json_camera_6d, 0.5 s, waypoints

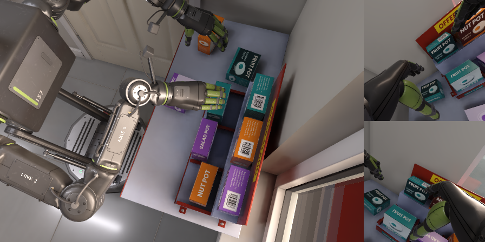R 61 -83 828, 40 2 92, 92 1 -40, 96, tips 15 -12 123, 21 106 124, 4 106 125, -13 107 122, -28 104 102. L 73 -239 890, 25 39 89, -92 -20 35, 96, tips 15 12 123, 21 -106 124, 4 -106 125, -13 -107 122, -28 -104 102. Base. Camera 1030, -6 -33 -94
{"right": {"position": [0.061, -0.083, 0.828], "rotation": [0.017, -1.000, 0.013, 0.915, 0.010, -0.403], "gripper": 0.096, "thumb": [0.015, -0.012, 0.123], "index": [0.021, 0.106, 0.124], "middle": [0.004, 0.106, 0.125], "ring": [-0.013, 0.107, 0.122], "little": [-0.028, 0.104, 0.102]}, "left": {"position": [0.073, -0.239, 0.890], "rotation": [-0.308, 0.902, -0.303, -0.917, -0.197, 0.347], "gripper": 0.096, "thumb": [0.015, 0.012, 0.123], "index": [0.021, -0.106, 0.124], "middle": [0.004, -0.106, 0.125], "ring": [-0.013, -0.107, 0.122], "little": [-0.028, -0.104, 0.102]}, "base": [0.000, 0.000, 0.000]}

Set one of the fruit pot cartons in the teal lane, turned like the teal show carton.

{"right": {"position": [0.069, -0.094, 0.840], "rotation": [0.180, -0.977, -0.113, 0.933, 0.206, -0.294], "gripper": 0.096, "thumb": [0.015, -0.012, 0.123], "index": [0.021, 0.106, 0.124], "middle": [0.004, 0.106, 0.125], "ring": [-0.013, 0.107, 0.122], "little": [-0.028, 0.104, 0.102]}, "left": {"position": [0.073, -0.239, 0.890], "rotation": [-0.309, 0.901, -0.303, -0.917, -0.198, 0.347], "gripper": 0.096, "thumb": [0.015, 0.012, 0.123], "index": [0.021, -0.106, 0.124], "middle": [0.004, -0.106, 0.125], "ring": [-0.013, -0.107, 0.122], "little": [-0.028, -0.104, 0.102]}, "base": [0.000, 0.000, 0.000]}
